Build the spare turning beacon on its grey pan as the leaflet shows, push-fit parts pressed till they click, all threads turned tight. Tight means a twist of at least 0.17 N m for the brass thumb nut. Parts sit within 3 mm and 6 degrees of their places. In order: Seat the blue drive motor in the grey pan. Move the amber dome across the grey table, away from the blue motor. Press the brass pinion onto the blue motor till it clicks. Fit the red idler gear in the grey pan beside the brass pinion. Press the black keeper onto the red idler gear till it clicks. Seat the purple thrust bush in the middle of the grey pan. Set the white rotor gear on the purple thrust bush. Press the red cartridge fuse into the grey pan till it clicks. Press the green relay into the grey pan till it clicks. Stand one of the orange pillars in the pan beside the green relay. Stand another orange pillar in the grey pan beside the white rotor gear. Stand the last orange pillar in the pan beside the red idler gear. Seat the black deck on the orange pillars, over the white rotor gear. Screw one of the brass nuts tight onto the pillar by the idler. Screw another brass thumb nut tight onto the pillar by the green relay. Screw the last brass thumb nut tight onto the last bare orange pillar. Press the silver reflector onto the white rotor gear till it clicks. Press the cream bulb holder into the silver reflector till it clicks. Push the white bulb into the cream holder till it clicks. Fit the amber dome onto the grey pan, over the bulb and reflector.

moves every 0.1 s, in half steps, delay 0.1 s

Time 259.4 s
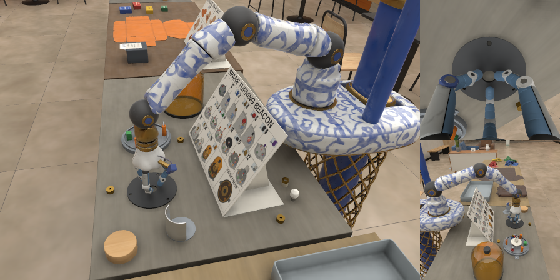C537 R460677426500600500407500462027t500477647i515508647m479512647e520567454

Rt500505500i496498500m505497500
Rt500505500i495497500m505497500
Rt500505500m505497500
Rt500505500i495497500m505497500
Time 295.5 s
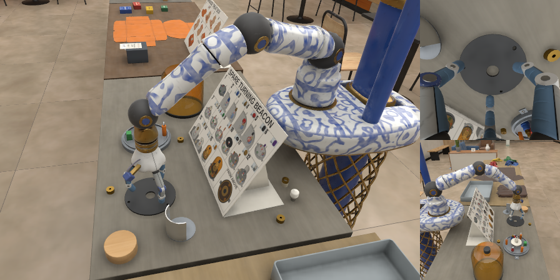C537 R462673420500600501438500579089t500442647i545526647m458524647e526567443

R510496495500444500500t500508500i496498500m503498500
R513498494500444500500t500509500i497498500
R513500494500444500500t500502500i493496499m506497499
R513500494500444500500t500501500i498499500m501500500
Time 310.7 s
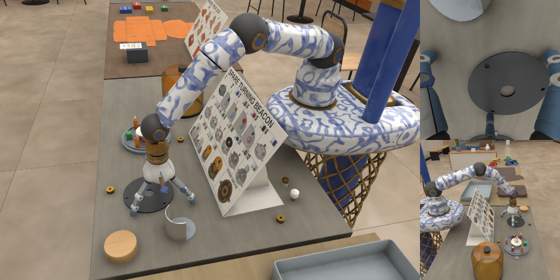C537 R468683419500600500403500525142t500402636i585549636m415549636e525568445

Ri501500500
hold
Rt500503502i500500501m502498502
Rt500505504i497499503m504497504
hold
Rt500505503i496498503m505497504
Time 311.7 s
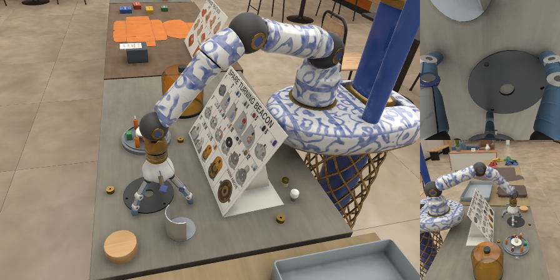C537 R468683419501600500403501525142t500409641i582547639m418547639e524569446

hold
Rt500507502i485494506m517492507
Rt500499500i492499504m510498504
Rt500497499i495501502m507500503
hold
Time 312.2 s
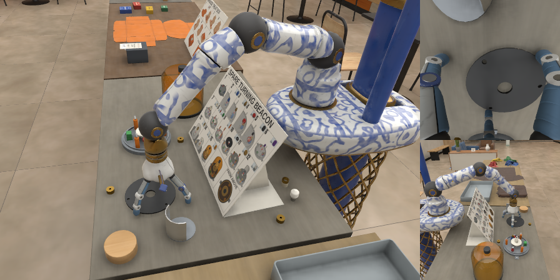C537 R468682419502600499403502525142t500416644i581542641m420542641e524568446

Rt500498499m507500503
hold
hold
R500504500499498497500
hold
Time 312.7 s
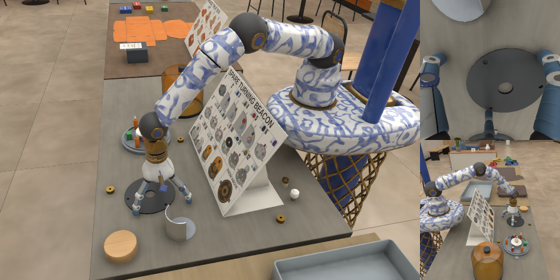C537 R468682419501600500403501525142t500413642i582544640m419543641e524569446

R500504500499500497500
R500502500497500497500
hold
hold
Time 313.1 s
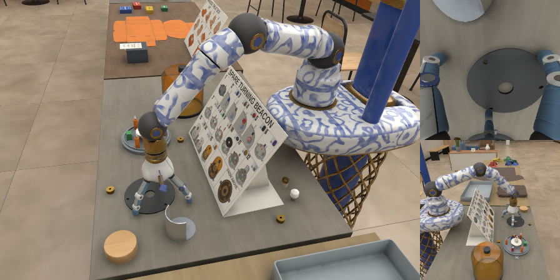C537 R468682419503600499403503524142t500413642i582544640m419543641e524569446

R500502500499500497500
hold
hold
R500500500500500500500
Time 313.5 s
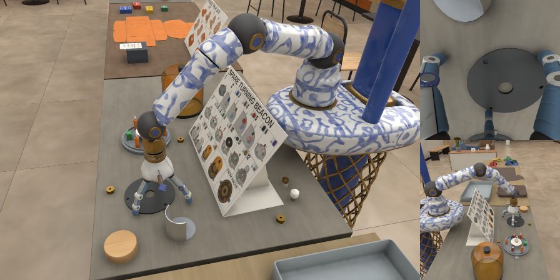C537 R468682419503600499403503524142t500413642i581544640m419543641e523569446

hold
hold
hold
hold
hold
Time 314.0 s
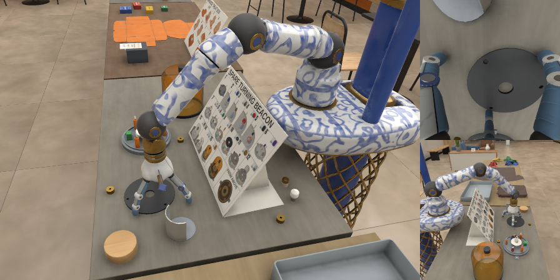C537 R468682419503600500403503524142t500413642i581544640m420544641e524569446

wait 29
R500502500
R500504500
hold
hold
R500504500
hold
hold
hold
hold
hold
Ri495501503m506501503
hold
hold
Ri494499503
hold
hold
hold
hold
hold
R499502502
R499500502
R499496502
R500494500
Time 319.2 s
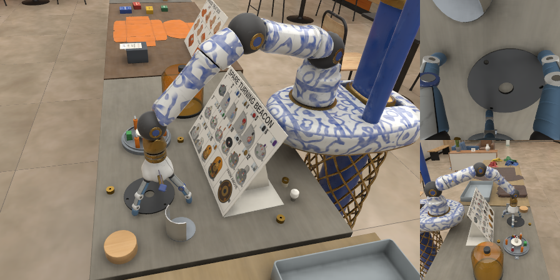C537 R468682419503600500403503524142t500413642i581546640m419545641e524569446

R500492500
R500492500
Ri496500502m504500502
R500498500m503500502
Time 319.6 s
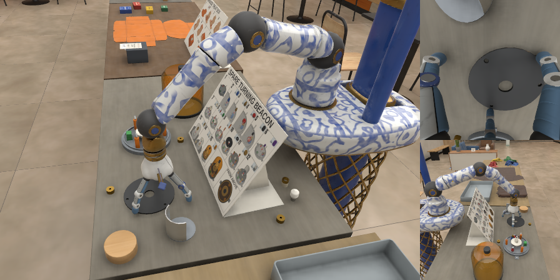C537 R468680419503600499403503524142t500413642i578545642m423545642e524568447

Ri497501502m504501502
Ri496500502
Ri496500502m504500502
Rm504500502
Ri497500502
hold
Ri497501502m504500502
hold
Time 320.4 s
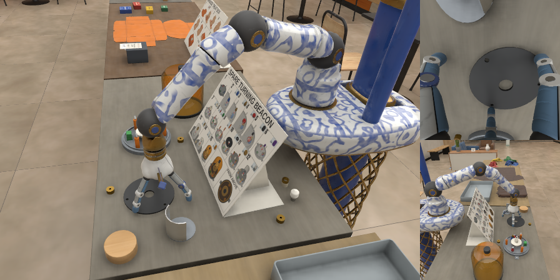C537 R468680419503600499403503524142t500413642i575547644m426547644e524568447

hold
R499492502500496500500i499500501m502500501
R499482504500488500500i500499500m500500499
R499484508499470497500t500498499i502500498m497500498
R499492515498452499500t500492495i508502494m491502494
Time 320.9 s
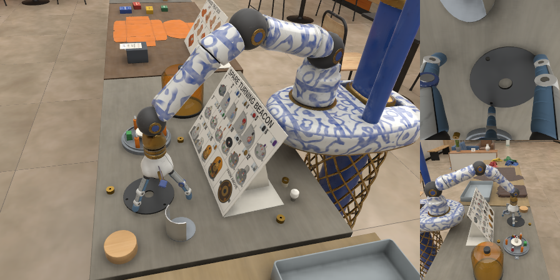C537 R467678420503600500402503520142t500413642i575547645m427547645e524566447

R497498518498442499500t500486491i512504491m488504491
R497498520496440499500t500490494i509503493m491503493
R497498520496438499500t500496498i505501496m495501496
R497498520498436499500t500501501i501500498
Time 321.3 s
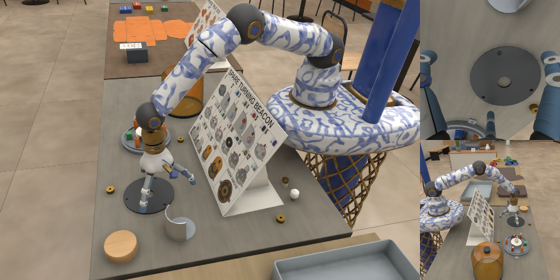C537 R467677423504600499402504480142t500401635i584550638m417550638e522565452

R498498516497436501500
R497498514496438500500
R499500508496438499500
R503502499496438499500
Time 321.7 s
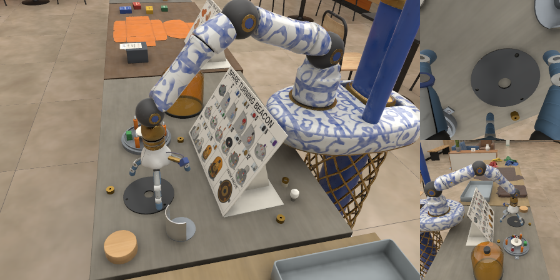C537 R466677427504600499422503437142t500401636i585550636m415549636e520564458

R504502489496436500500
R504502482497436501500
R506502479497438501500
R507504477496438499500
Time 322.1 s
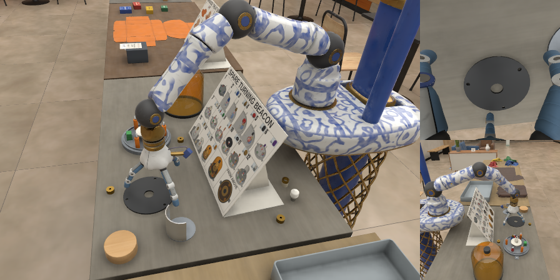C537 R467677425504600499460501408142t500401636i585550636m415549636e518565460

R506504479496438499500
R506504479496440500500
R507502481496448500500
R505502487497460501500
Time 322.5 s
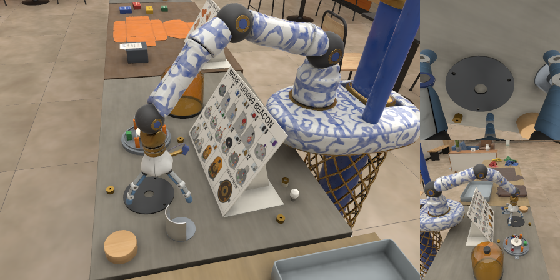C537 R468678420505600499506499400142t500401636i585550636m415549636e517568461

R501502492497474501500
R500500494498486499500
hold
hold
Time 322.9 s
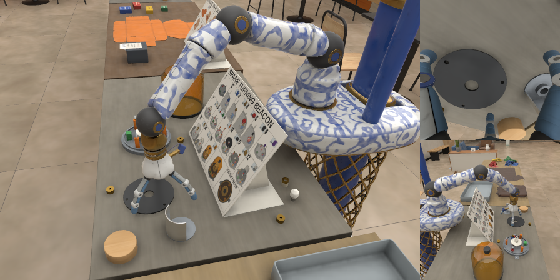C537 R469679418505600499528497404142t500401636i585550636m415549636e516569461

hold
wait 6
R502502501
R501504503
R500508504
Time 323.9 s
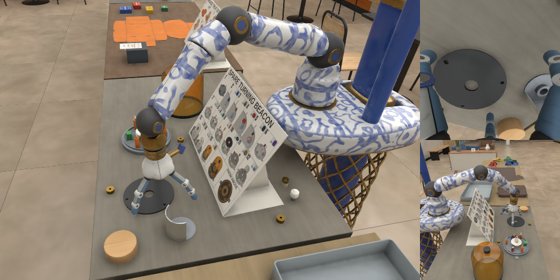C537 R469679418506600499528497404142t500401636i585550636m415549636e516569461

R499508504
R499508502
R501508503
R501508503
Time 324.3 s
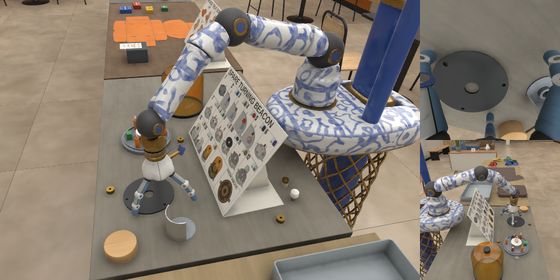C537 R469681419506600499528497404142t500401636i585550636m415549636e516570461

hold
R500504500
hold
R500502500
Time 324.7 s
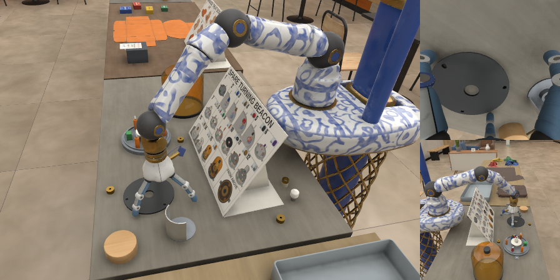C537 R469682419506600499528497404142t500401636i585550636m415549636e516571461

R499502502
hold
R500502500
hold
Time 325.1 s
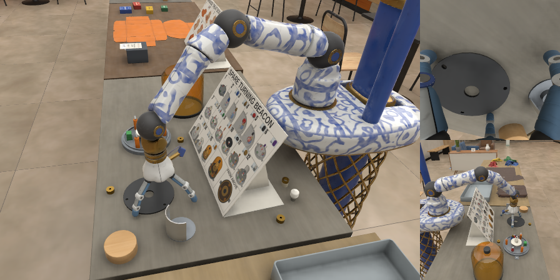C537 R469682419506600499528497404142t500401636i585550636m415549636e516571461

R500502500
R500504500
hold
R500504500
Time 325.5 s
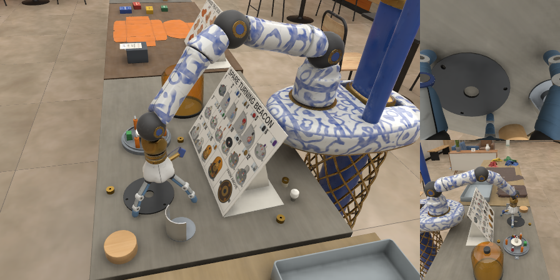C537 R469683419505600499528497404142t500401636i585550636m415550636e516572461

Rm500499500
R500500500500500500500
hold
Rt500501500
hold
Rt500502501
hold
Ri499499501m501499501
R502502501t500506505i495496505m506496505
Rt500507506i493495506m507496506
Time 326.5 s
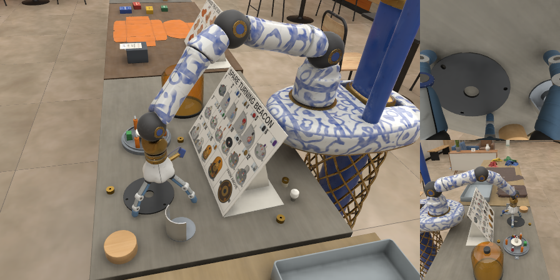C537 R469683419505600499528498404142t500402636i585550636m415549636e516571461

R500504500t500507504i492495505m510495506
Rt500516507i482490508m520488510
Rt500520508i479488508m525485511
Rt500518508m522486510
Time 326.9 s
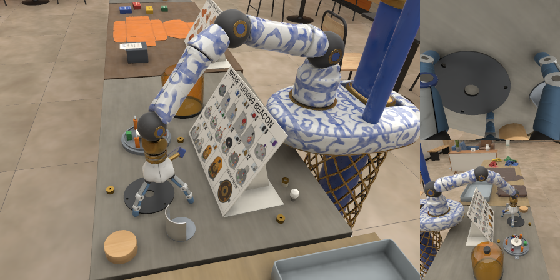C537 R468682419504600499527498404142t500405639i574543643m419548639e516571461

Rt500521509i487493505m524483511
R502508501t500518508i493496503m518483509
R502508501t500512506i501501501m509486507
R502508501t500508504i508505497m503487504
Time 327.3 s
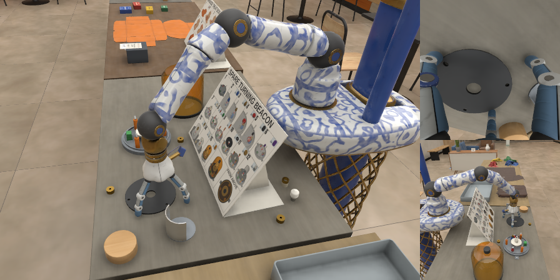C537 R469682419505600499527498404142t500408641i565538647m424550641e516571461

hold
R502506501
Rt500508504i501500500m506491505
Rt500507503m506493504
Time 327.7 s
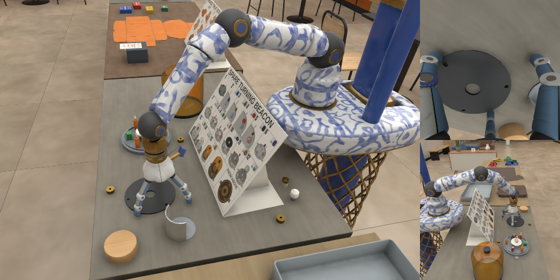C537 R469682419504600499528498404142t500407641i572542645m420548640e516571461

Rt500506503i501501500m506494504
R500504500499498497500i502501499
Rt500505502i503502498m505495503
Rt500508503i498499500m509492505
R502506501t500509504i496497502m510491506
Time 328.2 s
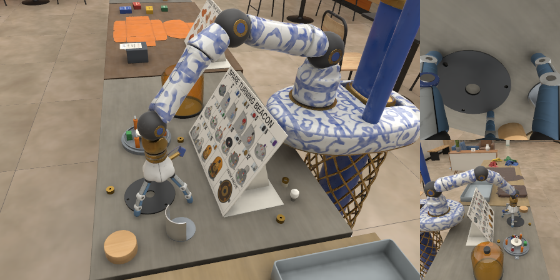C537 R469682419505600499528498404142t500407640i574543644m420548640e516571461

hold
hold
hold
R500504500500500496500i499500500
R500504500498500493500
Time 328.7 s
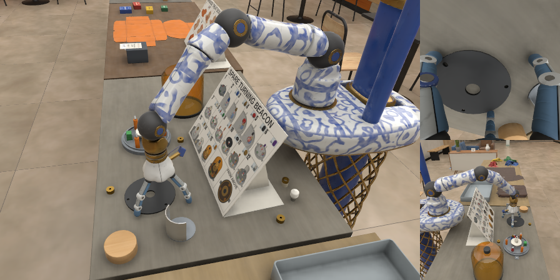C537 R469682419505600499528498404142t500407640i570540646m420548640e516571461

R500504500498500493500
R500506500498500493500
R502506501
R502506501
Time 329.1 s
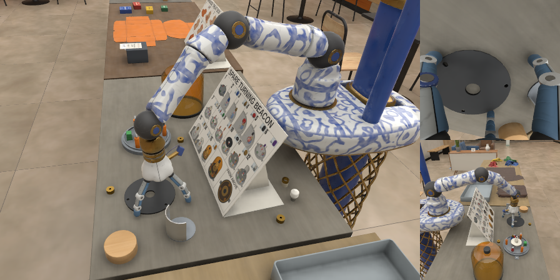C537 R469682419508600499528496404142t500407640i569540646m420548640e515572461

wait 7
R502504501m510490506
R502502501
R502500501
R503496499
R503494499499500497500
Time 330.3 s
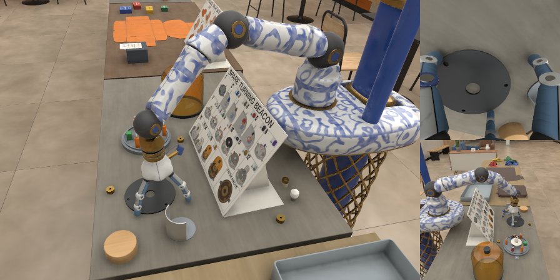C537 R469681419508600498528496404142t500408641i570540646m421548641e515572462

R501494498
hold
R502500501t500510505i497498502m510493506
R502502501t500510504i495497502m511493505
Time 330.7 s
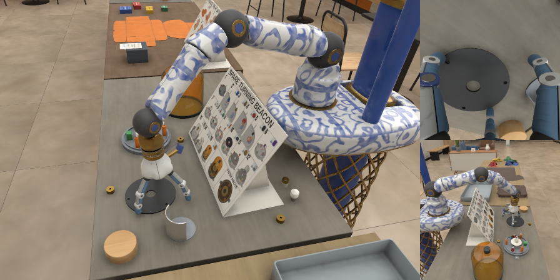C537 R469680419509600498528496404142t500412643i569540646m424544643e515571462

Rt500510504i493496503m513492506
Rt500511504i492496503m514492506
Rt500513505i491495503m516490506
Ri492496503
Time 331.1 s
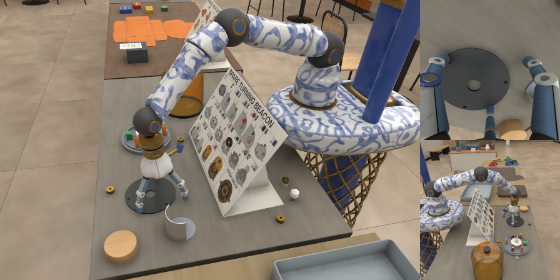C537 R468679419508600498528496404141t500417645i562536649m430542646e515571462

Rt500509504i499499501m510492505
Rt500507503i505502499m507493504
Rt500505502i507504498m505495503
Rt500504502i507504498m503496502
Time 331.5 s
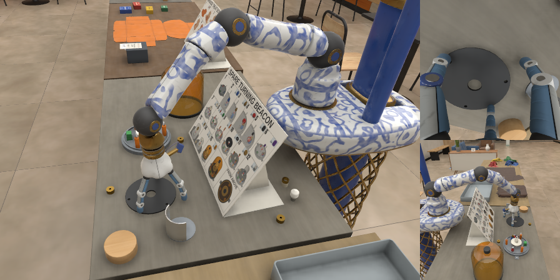C537 R468679419508600498528496404139t500417646i560535651m431542647e515571462

Rt500503501i506504498m502496501
R503506499t500502500i506503497m500498500
R501500503t500502500i504503498
R498492506i503502498
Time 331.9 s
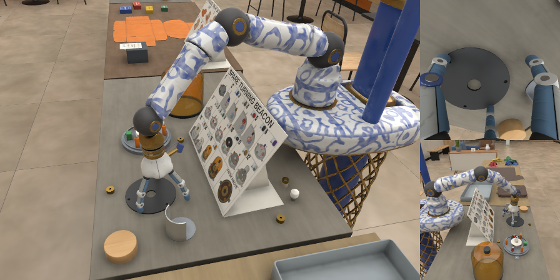C537 R469679419508600498528496404142t500417646i567539648m430542646e515571462

R495484509i502501499m500499500
R495482509
R498488506t500498499i503502499m498501499
hold
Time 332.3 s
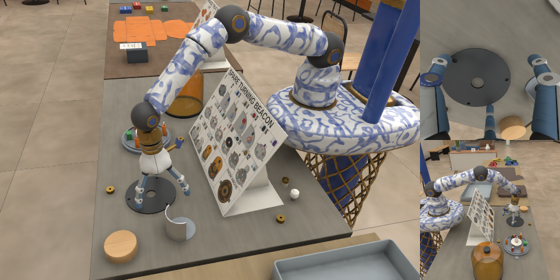C537 R468676421509600498528495404142t500419646i570540647m430541646e515569464

hold
Rt500499500
hold
hold
Rt500501500
Rt500501501i499499501m500500501
Rt500501501
Rt500501501m501499501
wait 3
Rt500501500i499499500m501499500
Rt500507500i494497500m506497500
R500500500500502500500t500512500i490494500m510494500
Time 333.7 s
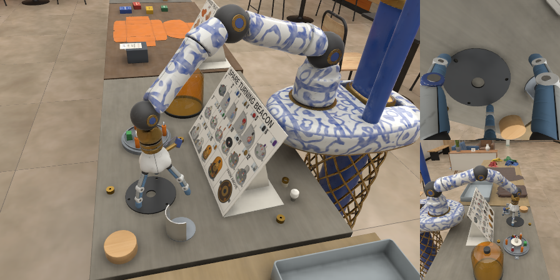C537 R468676421509600498528495404142t500418647i571541647m429541647e515569464

Rt500511500i491495500m509495500
R497498503500506500500t500509499i491495499m509495499
R493496506502510501500t500506499i491495499m509495499
R490496509504516501500t500505500i491495500m509495500
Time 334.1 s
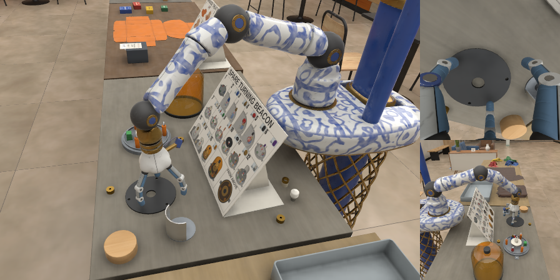C537 R467676421509600498526495403120t500432647i559534647m441534647e515569464

R488496510504522501500t500506500i490494500m510494500
R484494513503526503500t500507500i489494500m511494500
R484494513503528503500t500508500i490494500m510494500
R487494512503528503500t500508500i491495500m509495500
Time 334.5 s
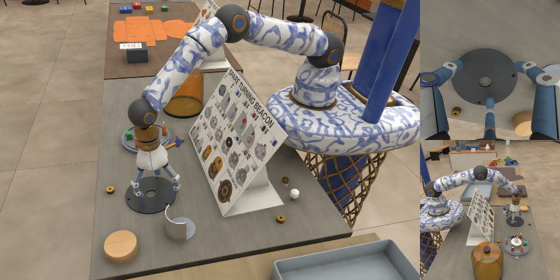C537 R465675424508600499511498401096t500440646i547527647m453527647e516568464

R486496514504528501500t500508500i496497500m504497500
R486496514504526501500t500508500i496498500m504498500
R485498511503526503500t500508500
R485500511503526503500t500505500
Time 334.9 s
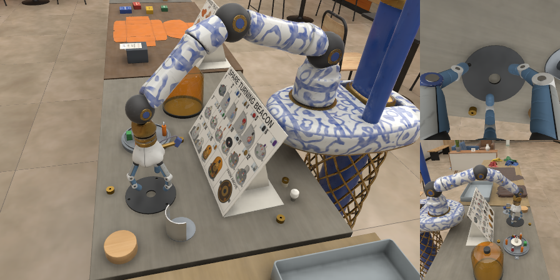C537 R462674426506600500490500401077t500450646i539523647m461523647e516568463

R487500512501526503500t500501500
R486500514501528503500t500504500i494496499m506496499
R484500513503528503500t500502500i500499500m500499500
R484502513503526503500t500505499i495497499m505497499
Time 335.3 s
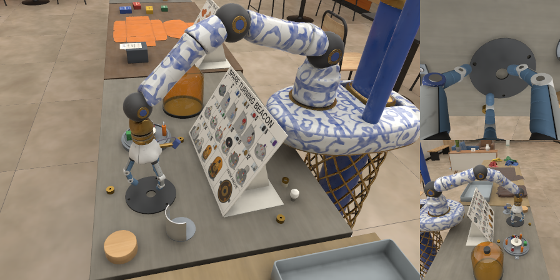C537 R458674429504600500470501405070t500455647i536521647m464521647e516568463

R485502511503526503500t500501500i502502500m498502500
R487502512501524503500
R489502511501520503500t500498501
R493500508502514501500t500499500
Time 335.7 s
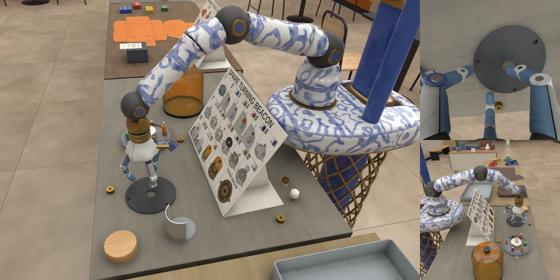C537 R455674432502600501452502412067t500458646i536521646m464521646e516569463

R494500504500510500500
hold
hold
hold
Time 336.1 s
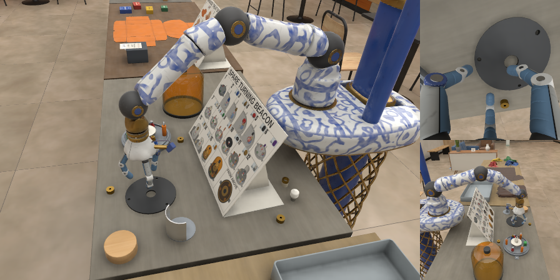C537 R454675433502600501445502416069t500457646i537522646m463522646e515570463

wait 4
R502502501
R502506501
R502508501501500503500
R502508501
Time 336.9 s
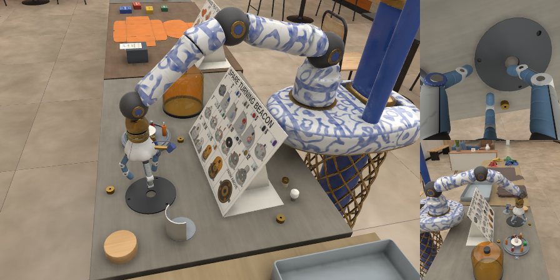C537 R454676433501600501445502416069t500457646i537522646m463522646e515570463

R502508501
R502510501
R500510500
R500508500
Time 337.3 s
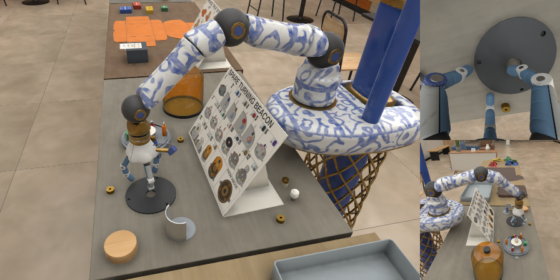C537 R455678433501600502445502416069t500457646i537522646m463522646e515571462

R500506500
R500504500
R500504500
hold
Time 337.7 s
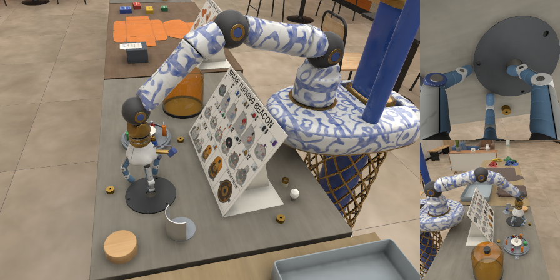C537 R454679433500600502445502416069t500457646i537522646m463522646e515572462

R500502500
R500502500
R500502500
R500502500
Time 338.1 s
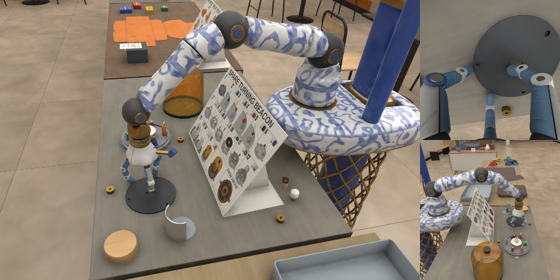C537 R454680433500600502445502416069t500457646i537522646m463522646e515572462

R500502500
R500502500
R502504501
Rm499500500
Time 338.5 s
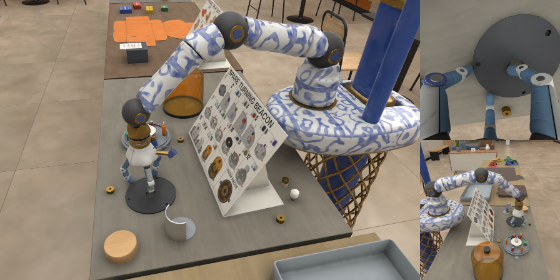C537 R454680433500600502445502416069t500457646i537522646m463522646e515573462

R500500500
Ri501500500
hold
Rm500500501
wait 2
Rt500501500i500499500m501499500
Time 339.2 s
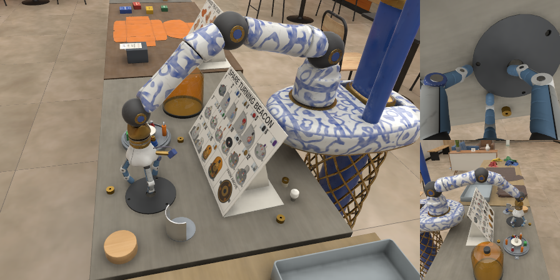C537 R454680433500600502445502416070t500457646i537522646m463522647e515573462

R502500501t500505500i495496500
Ri492495500
Rt500505500i496498500
R500500500t500501500i499500500m502499500
Rt500504499i495497499m507496499
Rt500505499i493496499m508496499
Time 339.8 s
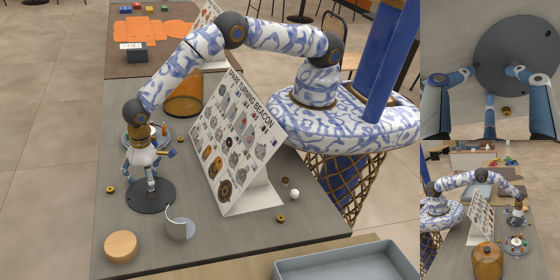C537 R455680433500600502445502416064t500461647i534520647m463521647e515572462

Rt500506499i493495498m508496498
Rt500505499i493495498m508496498
Rt500506499i492495498m508496498
Rt500507499i491494498m508496499
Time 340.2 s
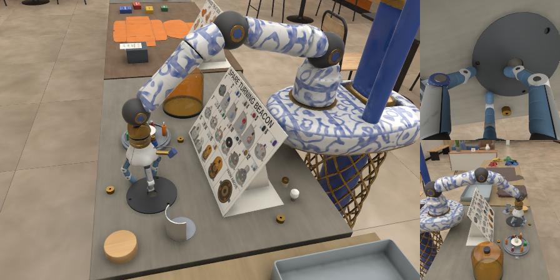C537 R455680433500600502445502416058t500463646i532519646m467518646e515572462

Rt500508498i490494497m509495498
Rt500509498i489493497m510495498
Ri487492496m511495497
R500502500500498500500
hold
